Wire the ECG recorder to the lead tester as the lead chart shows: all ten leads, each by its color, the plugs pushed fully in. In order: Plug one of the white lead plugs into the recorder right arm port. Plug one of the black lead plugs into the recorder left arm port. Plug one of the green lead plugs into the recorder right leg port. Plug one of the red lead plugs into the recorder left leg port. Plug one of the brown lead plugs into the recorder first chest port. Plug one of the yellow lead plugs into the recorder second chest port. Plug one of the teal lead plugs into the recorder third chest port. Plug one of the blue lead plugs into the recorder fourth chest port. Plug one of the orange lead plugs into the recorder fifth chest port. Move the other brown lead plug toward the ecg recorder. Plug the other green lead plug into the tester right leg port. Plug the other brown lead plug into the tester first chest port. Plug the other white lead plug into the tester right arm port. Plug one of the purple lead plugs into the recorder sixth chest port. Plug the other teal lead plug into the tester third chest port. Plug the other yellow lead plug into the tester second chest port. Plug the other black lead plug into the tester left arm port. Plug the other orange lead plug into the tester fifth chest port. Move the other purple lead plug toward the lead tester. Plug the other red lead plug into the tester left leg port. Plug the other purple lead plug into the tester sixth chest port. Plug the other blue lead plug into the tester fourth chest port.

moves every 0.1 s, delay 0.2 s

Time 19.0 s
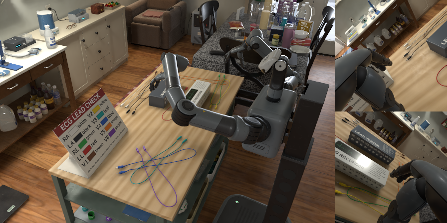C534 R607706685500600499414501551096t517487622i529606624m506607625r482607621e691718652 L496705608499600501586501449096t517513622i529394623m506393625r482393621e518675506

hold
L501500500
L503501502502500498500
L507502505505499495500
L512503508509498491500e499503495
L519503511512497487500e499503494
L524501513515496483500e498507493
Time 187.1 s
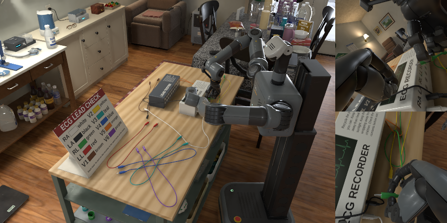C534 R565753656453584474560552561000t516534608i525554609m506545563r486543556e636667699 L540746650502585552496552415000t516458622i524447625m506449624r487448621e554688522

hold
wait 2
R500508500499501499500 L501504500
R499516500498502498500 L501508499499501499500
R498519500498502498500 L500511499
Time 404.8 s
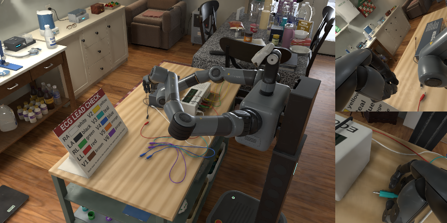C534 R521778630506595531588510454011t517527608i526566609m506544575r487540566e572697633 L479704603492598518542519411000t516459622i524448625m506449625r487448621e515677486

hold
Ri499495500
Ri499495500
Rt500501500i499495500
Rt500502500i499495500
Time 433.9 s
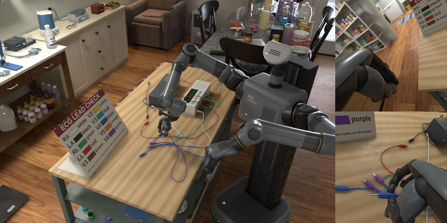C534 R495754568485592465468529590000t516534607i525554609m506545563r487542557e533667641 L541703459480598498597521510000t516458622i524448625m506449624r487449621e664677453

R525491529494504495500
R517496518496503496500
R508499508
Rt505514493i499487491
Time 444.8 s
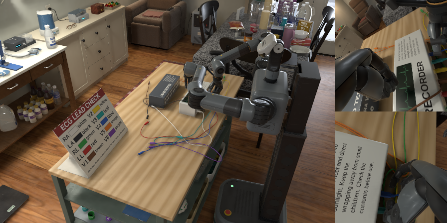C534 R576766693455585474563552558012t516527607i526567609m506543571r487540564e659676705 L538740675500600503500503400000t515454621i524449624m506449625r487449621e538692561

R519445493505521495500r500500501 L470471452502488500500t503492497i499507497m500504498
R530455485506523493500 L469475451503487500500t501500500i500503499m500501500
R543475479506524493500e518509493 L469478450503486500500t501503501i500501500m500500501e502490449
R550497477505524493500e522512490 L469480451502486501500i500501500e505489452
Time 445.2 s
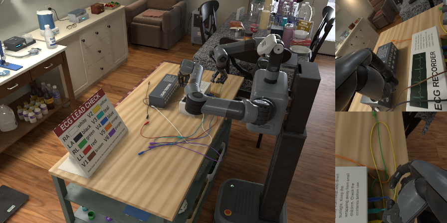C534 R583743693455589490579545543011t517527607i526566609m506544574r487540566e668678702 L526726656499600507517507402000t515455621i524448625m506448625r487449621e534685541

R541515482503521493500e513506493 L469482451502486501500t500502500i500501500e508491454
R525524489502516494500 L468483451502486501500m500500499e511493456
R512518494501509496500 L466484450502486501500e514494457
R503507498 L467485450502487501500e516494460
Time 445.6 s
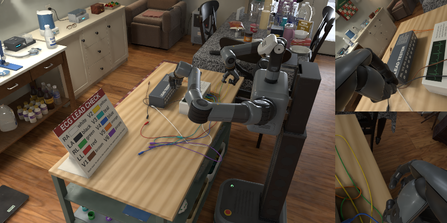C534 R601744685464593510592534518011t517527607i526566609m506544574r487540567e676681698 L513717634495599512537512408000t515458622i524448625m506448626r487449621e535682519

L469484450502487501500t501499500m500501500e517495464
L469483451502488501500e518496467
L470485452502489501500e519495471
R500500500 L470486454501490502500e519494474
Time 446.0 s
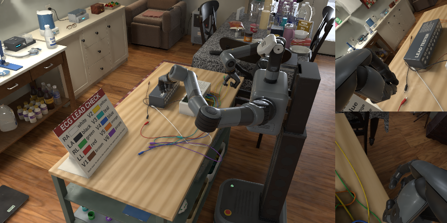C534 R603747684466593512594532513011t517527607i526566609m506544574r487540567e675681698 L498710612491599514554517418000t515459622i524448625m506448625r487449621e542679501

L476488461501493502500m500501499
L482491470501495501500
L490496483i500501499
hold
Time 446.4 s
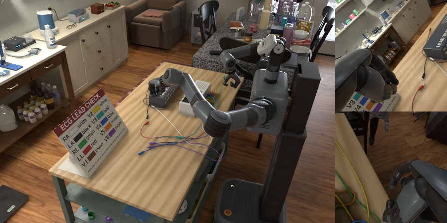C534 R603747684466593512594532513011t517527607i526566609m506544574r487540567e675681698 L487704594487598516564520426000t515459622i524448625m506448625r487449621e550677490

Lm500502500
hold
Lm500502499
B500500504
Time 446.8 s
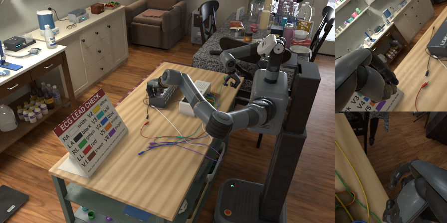C534 R603747684466593512594532513011t517527607i526566609m506544574r487540567e675681698 L485704591487598515565520427000t515459622i524448625m506449625r487449621e552677488

Li500502500 B500500510
B500500518
Lt501498500 B500500526
R499500499 L500500498 B500500533
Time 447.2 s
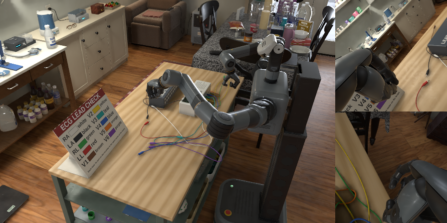C534 R601747684466593511594532515011t517527607i526566609m506544574r487540567e674681699 L485704589486598515566520428000t515459622i524448625m506449625r487449621e553677487

B500500539
B500500545
B500500551
L500500499500499500500 B500500556
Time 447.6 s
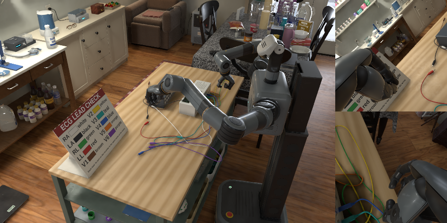C534 R591747679465593508592532524011t517527607i526566609m506544574r487540567e662680701 L485704572485598514573520435000t516458622i524448625m506449625r487449621e562677479

B500500561
B500500566
B500500571
B500500575
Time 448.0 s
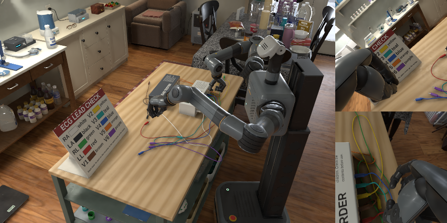C534 R574747668464593501586532540011t517527607i526566609m506544574r487540567e642680703 L489704544483598511584520449000t516458622i524448625m506449625r487449621e580677467

R500500499 B500500578
B500500580
L501500499 B500500583
R500499500 B500500584
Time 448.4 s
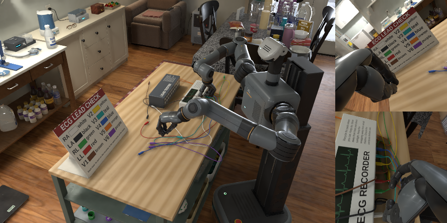C534 R556747650465593493575532558011t517527607i526566609m506544574r487540567e614680699 L501704510481598506593520470000t516458622i524448625m506449625r487449621e607677456

B500500585
B500500585
B500500584
B500500583
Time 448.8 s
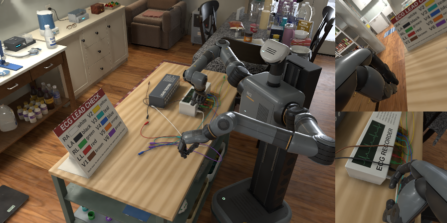C534 R541747626468593485557532575011t517527607i526566609m506544574r487540567e585680688 L523704476480598501598520494000t516458622i524448625m506449625r487449621e639677451

B500500582
L500499500 B500500579
B500500576
B500500572
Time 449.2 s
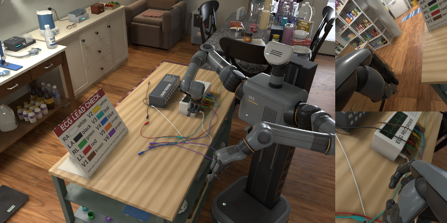C534 R533747599473593477537532587011t517527607i526566609m506544574r487540567e560680671 L552704450480598496596520518000t516458622i524448625m506449625r487449621e671677454

B500500568
L500500501 B500500563
B500500558
R500500501 B500500553
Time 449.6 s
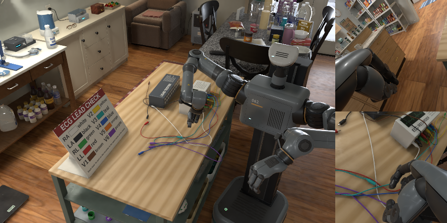C534 R531747575478593472518532593011t517527607i526566609m506544574r487540567e542680650 L582704434481598492590520539000t516458622i524448625m506449625r487449621e698677463

L499500500 B500500547
B500500540
B500500534
B500500527
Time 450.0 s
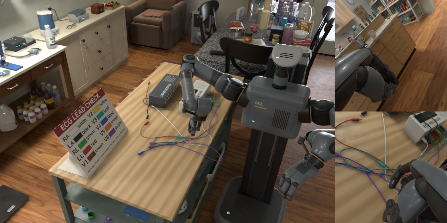C534 R533747560482593469504532595011t517527607i526566609m506544574r487540567e532680633 L603704427482598490584520551000t516458622i524448625m506449625r487449621e716677474

L499499501 B500500520
R500500501 B500500512
L498500501 B500500506
R499500501 B496500501
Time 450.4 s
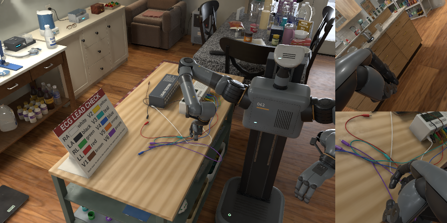C534 R535747550485593468496532595011t517527607i526566609m506544574r487540567e528680623 L617704424483598488579520558000t516458622i524448625m506449625r487449621e725677480

L500500500 B487500500
B477500500
B466500500
B457500500
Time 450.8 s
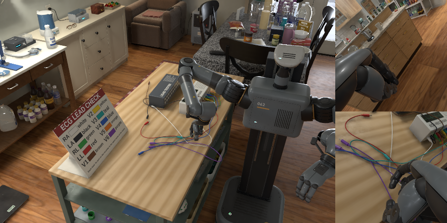C534 R536747552485594468495532595011t517527607i526566609m506544574r487540567e528680624 L618704426484598489578520559000t516458622i524448625m506449625r487449621e727677483

B449500500
B443500500
B438500501
L501499502500501500500 B435500501
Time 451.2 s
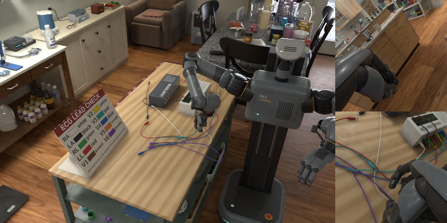C534 R544747571485594468495532595011t517527607i526566609m506544574r487540567e535680641 L626704445484598488578520559000t516458622i524448625m506449625r487449621e733677500

B433500501
L500500500500500500500 B433500501
B434500501
B438500501
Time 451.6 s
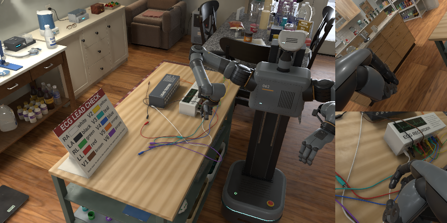C534 R555747597485593468495532595011t517527607i526566609m506544574r487540567e545680667 L638704472484598488579520558000t516458622i524448625m506449625r487449621e744677526

B444500500
B451500500
B460500500
B468500501
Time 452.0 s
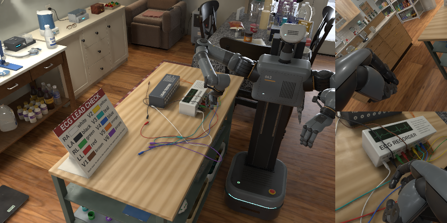C534 R565747622485593467495532594011t517527607i526566609m506544574r487540567e555681692 L648703497484598488578520559000t516458622i524448625m506449625r487449621e754677551

B478500500
B489500500
B498500495
B501500484
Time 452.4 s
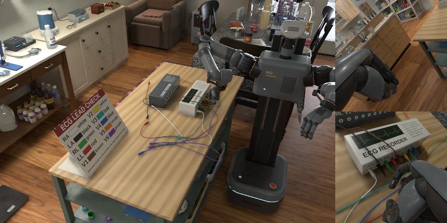C534 R569747633485593467495532594011t517527607i526566609m506544574r487540567e561681705 L652703508484598488578520559000t516458622i524448625m506449625r487449621e760677565

B501500467
R500500502500501500500 L498499502i500502499 B500500451
B500500440
R499500503 B500500433
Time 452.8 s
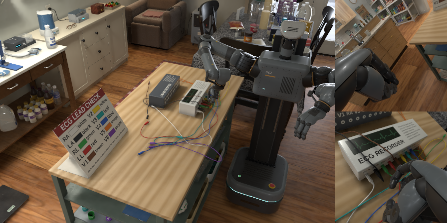C534 R567747639483594469501532595011t517527607i526566609m506544574r487540567e563680710 L642704509483598490582520554000t516458622i524448625m506449625r487449621e756677562

L499500500 B500500430
B500500430
B500500434
B500500441
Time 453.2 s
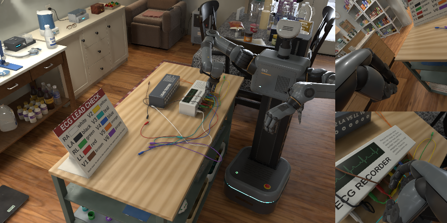C534 R565747663477593473521532593011t517527607i526566609m506544574r487540567e575681732 L611704520481598493591520536000t516458622i524448625m506449625r487449621e734677548

B500500453
R500500499 L501500499 B500500468
B500500484
R501500498 L502500497
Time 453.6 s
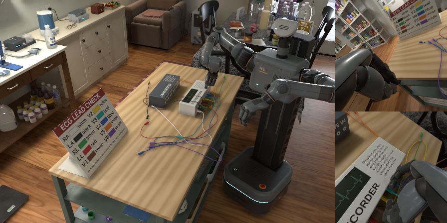C534 R566747681473593477535532588011t517527607i526566609m506544574r487540567e589681749 L588703533480598496596520520000t516458622i524448625m506449625r487449621e712677540

L502500498 B500500500
B500500499
B500500496
B500500493
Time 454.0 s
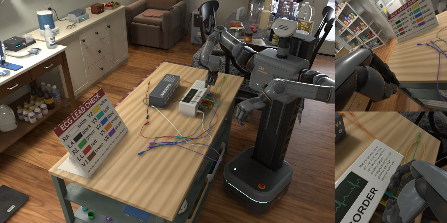C534 R566747683472593477537532587011t517527607i526566609m506544574r487540567e591680752 L587704533480598496596520519000t516458622i524448625m506449625r487449621e709677539

B500500491
B500500490
B500500489
B500500488
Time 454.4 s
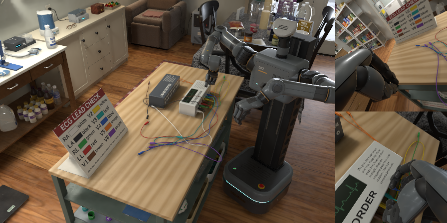C534 R567747685472593478539532587011t517527607i526566609m506544574r487540567e592680753 L584704535480598497597520517000t516458622i524448625m506449625r487449621e707677538

B500500487
B500500486
B500500485
B500500485
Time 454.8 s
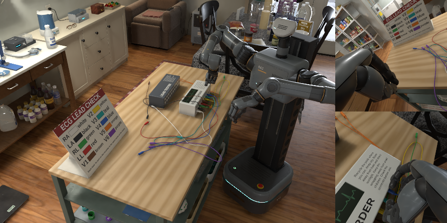C534 R568747689471593479542532585011t517527607i526566609m506544574r487540567e595680756 L579704539480598498597520513000t516458622i524448625m506449625r487449621e703677537

B500500484
B500500484
B500500483
B500500483
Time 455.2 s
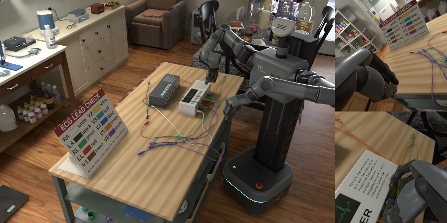C534 R569747693470593480545532583011t517527607i526566609m506544574r487540567e600680760 L574704543480598498598520509000t516458622i524448625m506449625r487449621e697677536

B500500482
B500500482
B500500482
B500500483
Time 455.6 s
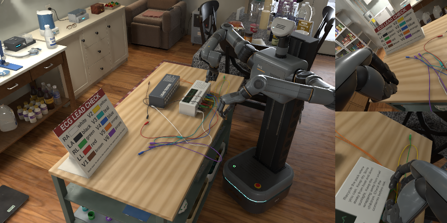C534 R571747700469593482550532580011t517527607i526566609m506544574r487540567e605680763 L567704549480598500598520503000t516458622i524448625m506449625r487449621e690677535

B500500483
B500500484
B500500484
B500500485
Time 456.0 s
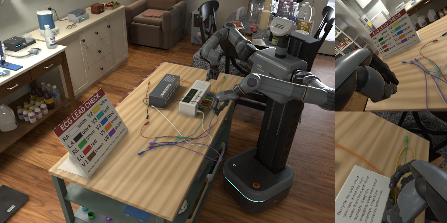C534 R573747705468593484554532578011t517527607i526566609m506544574r487540567e610680767 L562704555480598501598520498000t516458622i524448625m506449625r487449621e683677535

B500500486
B500500487
B500500488
B500500489
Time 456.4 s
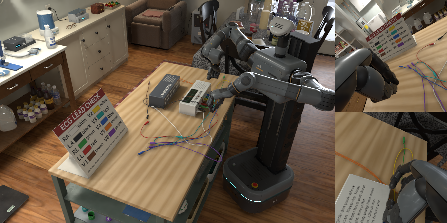C534 R575747710468593485558532575011t517527607i526566609m506544574r487540567e615680770 L557704560480598501598520494000t516458622i524448625m506449625r487449621e677677535

B500500490
B500500491
B500500493
B500500495
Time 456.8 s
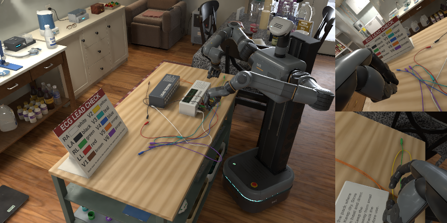C534 R576747713467593486560532573011t517527607i526566609m506544574r487540567e619680772 L554704564480598502598520491000t516458622i524448625m506449625r487449621e673677535

B500500496
hold
hold
hold
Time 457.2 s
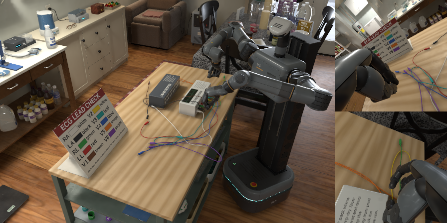C534 R577747715467593487561532572011t517527607i526566609m506544574r487540567e621680773 L552704566480598502597520489000t516458622i524448625m506449625r487449621e671677535

hold
hold
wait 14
B494500500
B486500500
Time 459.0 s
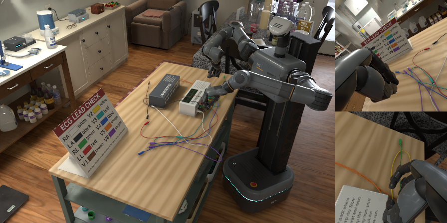C534 R577747715467593487561532572011t517527607i526566609m506544574r487540567e621680773 L552704566480598502597520489000t516458622i524448625m506449625r487449621e670677535

B484500500
B491500498
B498500487
B501500470
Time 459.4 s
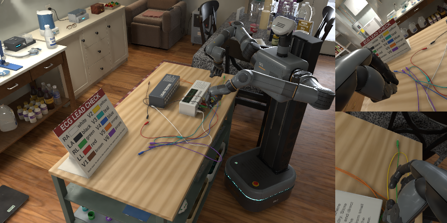C534 R582747717467593487561532572011t517527607i526566609m506544574r487540567e625680775 L557703569480598502597520489000t516458622i524448625m506449625r487449621e674677537

L495503500 B501500452
R501500503 B500500444
L502497504t501499499 B500500447
B500500459
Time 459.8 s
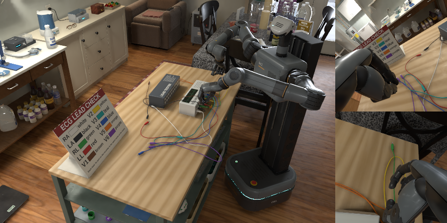C534 R586747726466594490568531566011t517527607i526566609m506544574r487540567e634680779 L547704581481598505596520480000t516458622i524448625m506449625r487449621e665677538

R499500498 B500500478
R498500497 L499502496i500501500
L501500497
L502499499
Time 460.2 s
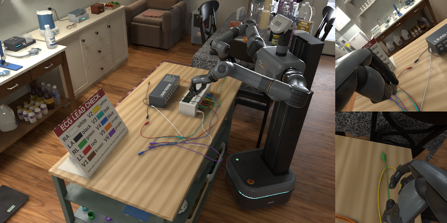C534 R594747736465593493575532558011t517527607i526566609m506544574r487540567e650681784 L539704597481598506593520469000t516459622i524448625m506449625r487449621e648677541

R501500500 Li500502499
hold
hold
hold
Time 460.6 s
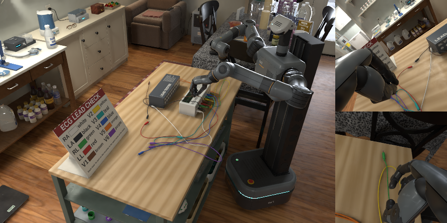C534 R594747736465593493574532559011t517527607i526566609m506544574r487540567e648680784 L540703595481598506593520470000t516459622i524449625m506449625r487449621e649677541

hold
hold
R500502499500501500500
R500513495501504499500
R500526490502508498500 Lt501498500
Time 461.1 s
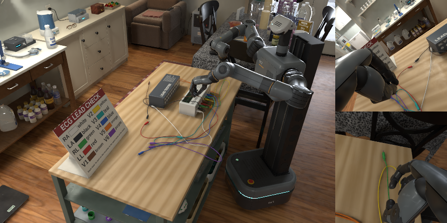C534 R594747735465593493574532559011t517527607i526566609m506544574r487540567e648680784 L540704595481598506593520470000t516459622i524448625m506449625r487449621e649677541

R498536487503512497500
R498542487503513496500
R499539488502510497500
R500530489501507498500
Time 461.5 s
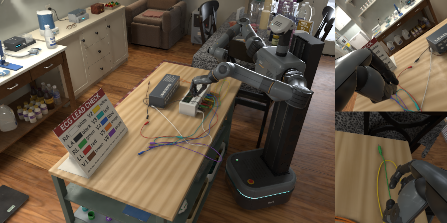C534 R594757732467595501582528550011t517527607i526566609m506544574r487540567e634676782 L540703595481598506593520470000t516459622i524448625m506449625r487449621e649677541

R501516493
R501505497
hold
R500500500
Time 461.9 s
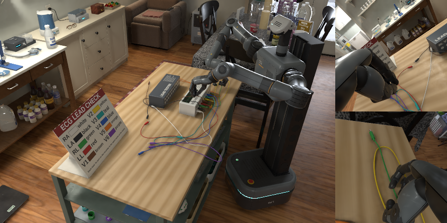C534 R594770728471596507588523541011t517527607i526566609m506544574r487540567e617675777 L539704595481598506593520470000t516459622i524448625m506449625r487449621e649677541

hold
R499502501
R498504502
R498504503
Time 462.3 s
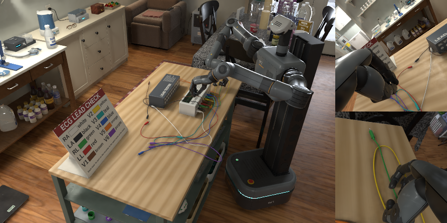C534 R594771728471596507588524541011t517527607i526566609m506544574r487540567e617675777 L540704595481598506593520470000t516459622i524448625m506449625r487449621e649677541

R498504503
R499505502
R499505502
R498504502
